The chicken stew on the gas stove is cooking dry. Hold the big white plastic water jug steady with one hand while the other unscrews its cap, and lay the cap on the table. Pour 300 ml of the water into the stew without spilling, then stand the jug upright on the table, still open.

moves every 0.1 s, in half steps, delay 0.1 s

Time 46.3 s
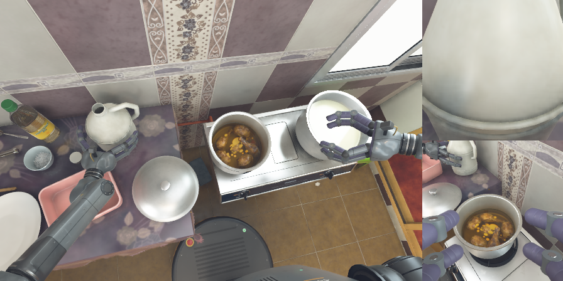C570 R610673319423554532538500592072t522454676i522545676m478545676r478455676e682685205 L425737336506534594600500494151t522608663i522394665m478397666r478604666e411641198

L496456429500504507500t500500499m500496497r500504497
L497446427501504513500
L496444432501504513500
L498450440501506513500e520472416
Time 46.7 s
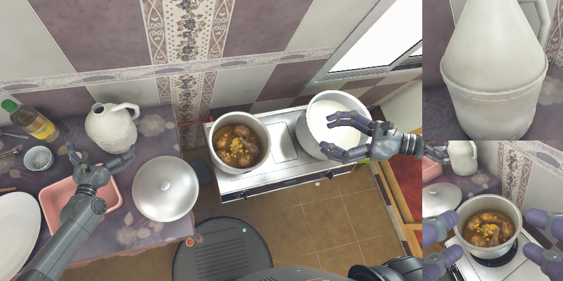C570 R610673318423554532538500592072t522454676i522545676m478545676r478455676e682685205 L424728321505534594599507492151t522610660i522390662m478390662r478610662e412634180

L498462457501506508500
L497476473501504506500
L499488487
hold
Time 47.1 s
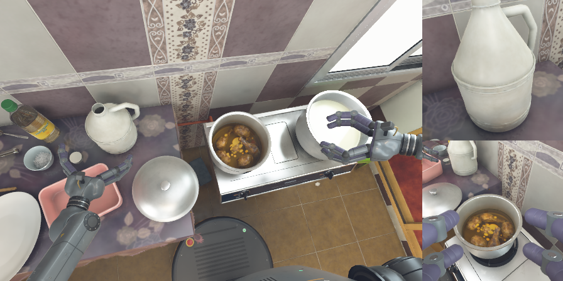C570 R610673318423554532538500592072t522454676i522545676m478545676r478455676e682685205 L423720312506534594598513489151t522610660i522390662m478390662r478610661e416629167

hold
hold
hold
hold
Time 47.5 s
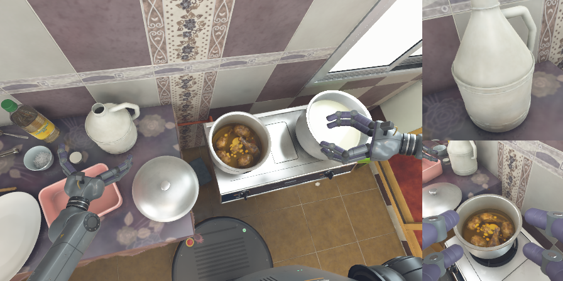C570 R610673319423554532538500592072t522454676i522545676m478545676r478455676e682685205 L424720312506534594598513488151t522610660i522390662m478390662r478610661e417629166

hold
L497502500
hold
L500500500
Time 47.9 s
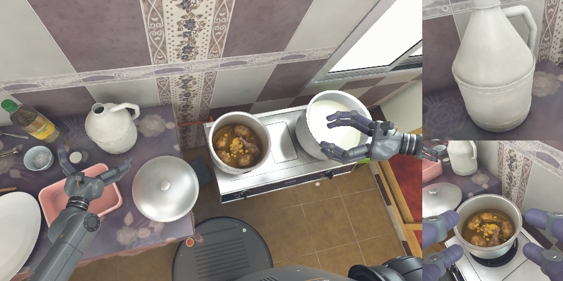C570 R610673318423554532538500592072t522454676i522545676m478545676r478455676e682685205 L423720312506534594598513488151t522610660i522390662m478390662r478610661e417629166

hold
hold
hold
hold
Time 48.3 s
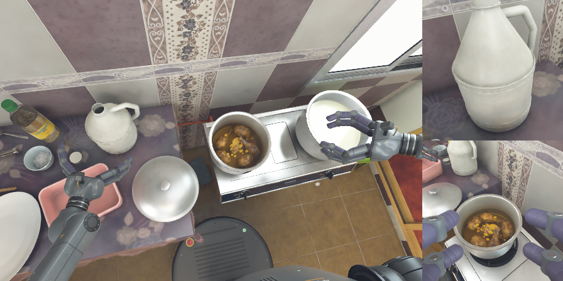C570 R610673318423554532538500592072t522454676i522545676m478545676r478455676e682685205 L423720312506534594598513488151t522610660i522390662m478390662r478610661e416629166

hold
hold
hold
hold
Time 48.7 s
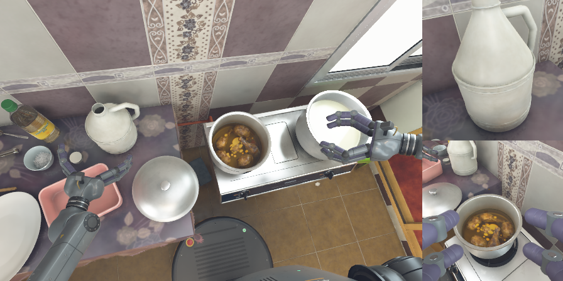C570 R610673318423554532538500592072t522454676i522545676m478545676r478455676e682685205 L423720312506534594598513488151t522610660i522390662m478390662r478610661e416629166

hold
hold
hold
hold
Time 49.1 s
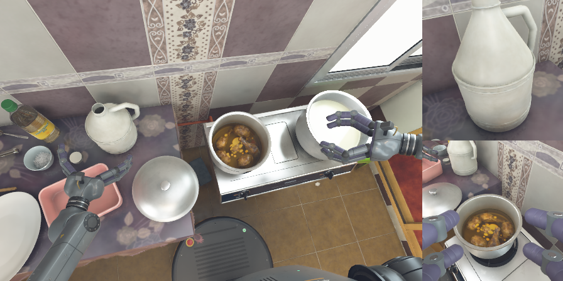C570 R610673318423554532538500592072t522454676i522545676m478545676r478455676e682685205 L423720312506534594598513488151t522610660i522390662m478390662r478610661e416629166

hold
hold
hold
hold
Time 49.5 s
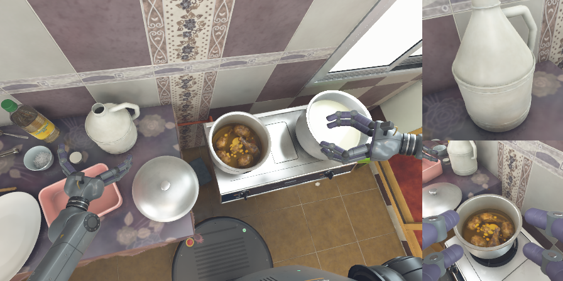C570 R610673318423554532538500592072t522454676i522545676m478545676r478455676e682685205 L423720312506534594598513488151t522610660i522390662m478390662r478610661e416629166

done
